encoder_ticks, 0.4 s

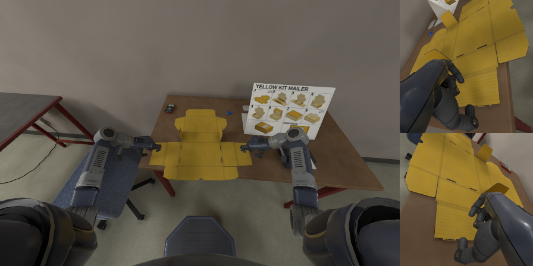R joints 58 31 -46 76 65 -92 -77, 462 -266 33, 0 11 -99, 37 93 10, 27, tips 16 17 106, 16 76 107, 6 44 74, -10 40 66, -21 39 60. L joints 64 36 -61 76 73 -85 -74, 467 256 32, 1 -11 -99, -36 93 -10, 28, tips 16 -17 107, 16 -77 108, 6 -43 75, -10 -40 66, -22 -39 60. Torso joints 611. Base. Head 0 52. Camera 108 0 665, 62 0 -78, 0 -100 0
2707,2401,1526,2913,2782,1003,1169,27,16,17,106,16,76,107,6,44,74,-10,40,66,-21,39,60,2772,2462,1358,2912,2878,1086,1205,28,16,-17,107,16,-77,108,6,-43,75,-10,-40,66,-22,-39,60,611,0,0,2048,2047,2634

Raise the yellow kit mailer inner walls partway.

2721,2383,1512,2855,2773,1028,1099,28,17,17,106,16,76,107,6,44,74,-10,40,65,-21,39,60,2781,2439,1348,2858,2868,1104,1128,28,16,-17,106,16,-77,108,6,-43,74,-10,-40,66,-21,-39,60,610,0,0,2048,2047,2634
